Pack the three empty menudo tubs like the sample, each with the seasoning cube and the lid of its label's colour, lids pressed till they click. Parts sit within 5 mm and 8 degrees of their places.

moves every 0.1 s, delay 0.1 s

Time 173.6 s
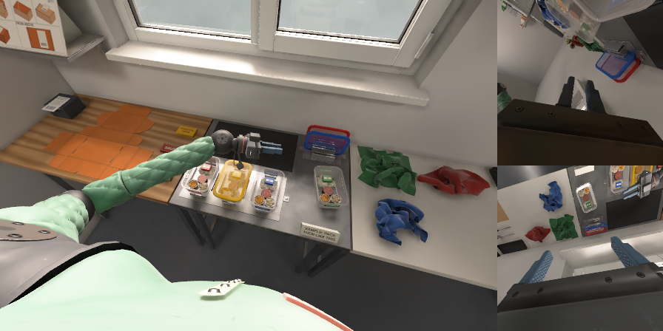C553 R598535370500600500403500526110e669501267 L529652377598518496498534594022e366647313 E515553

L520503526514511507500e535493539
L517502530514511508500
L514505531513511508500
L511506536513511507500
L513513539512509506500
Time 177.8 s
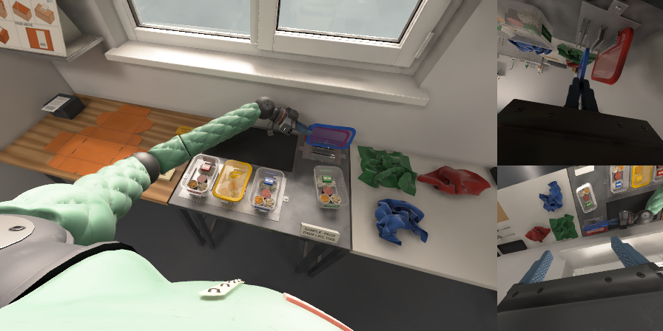C553 R597535369500600500403500526110e669501266 L560658402590539479521506598006e405643343 E515553

L481492463486488492500e471516470
L481496470486489492500
L480497473486489493500
L480497474485488493500
L479496474485488493500
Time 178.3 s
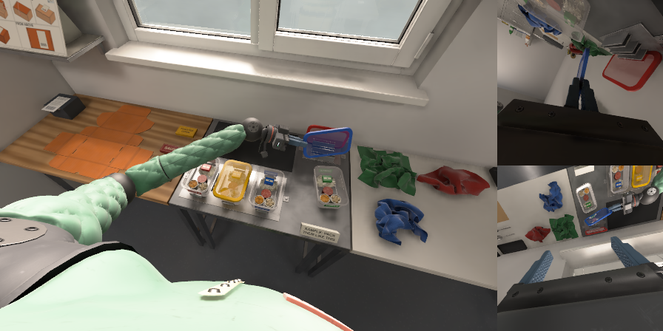C553 R598536369500600500403500526110e669501267 L551655384597524491502528596006e388650327 E515553

L479496473486488492500
L479496474486488492500
L479497474486488493500e475502475
L480497474486488493500e475497480
L479498474486488493500e474494481
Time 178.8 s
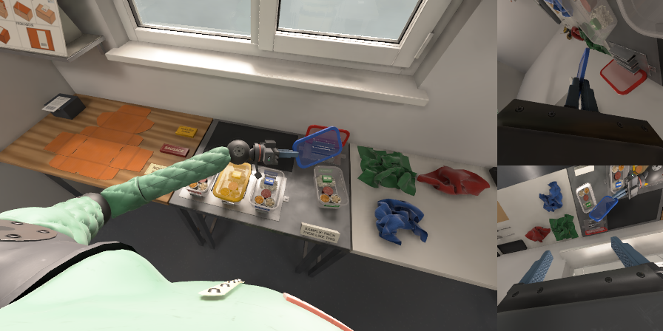C553 R598535369500600500403500526110e669501267 L541653371599511508487553584006e372652312 E515553

L480497475486489493500e481504471
L482497476487490493500
L484497476488490494500e502531442
L484497477488490494500e508533434
L483497477488489494500e511530432
